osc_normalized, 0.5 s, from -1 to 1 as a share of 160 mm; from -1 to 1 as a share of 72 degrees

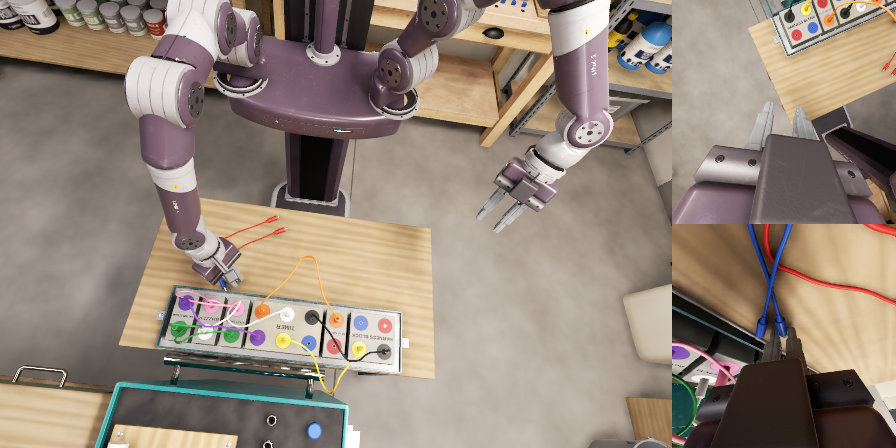R 492 -157 20, 15 28 -95, -87 50 1, 11. L 384 385 293, 37 -25 -89, -57 -82 -1, 30. Base. Camera 706 28 873, -42 6 -90, -8 99 11

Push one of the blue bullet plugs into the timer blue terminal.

[-0.098, 0.032, -0.006, -0.001, -0.001, -0.002, 0.55, 0.000, 0.000, 0.000, 0.000, 0.000, 0.000, 0.35, 0.000, 0.000, 0.000]
